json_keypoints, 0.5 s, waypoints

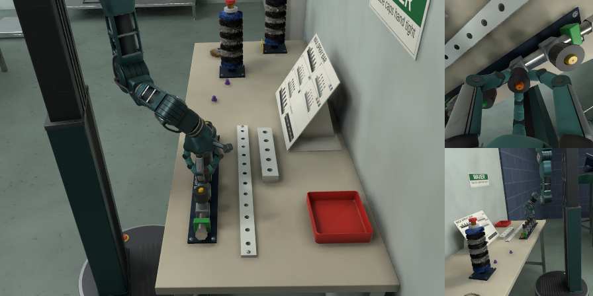R 249 -247 108, 0 0 -100, -96 -27 0, 33, tips 0 -25 152, 22 13 152, -21 12 152. Base. Camera 138 -1230 895, 14 80 -58, 98 -20 -3
{"arm": {"points": [249.1, -247.0, 227.8, 274.2, -239.8, 107.8, 223.5, -254.2, 107.8], "thumb": [0.0, -24.6, 151.8], "index": [21.7, 12.6, 151.8], "middle": [-21.0, 12.2, 152.2]}, "base": [0.0, 0.0, 0.000]}

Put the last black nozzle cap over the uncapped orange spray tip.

{"arm": {"points": [249.4, -247.1, 226.6, 265.3, -256.7, 106.5, 232.4, -237.7, 106.6], "thumb": [0.0, -15.2, 148.2], "index": [10.9, 3.6, 146.8], "middle": [-8.8, 5.0, 147.0]}, "base": [0.1, 0.0, 0.000]}
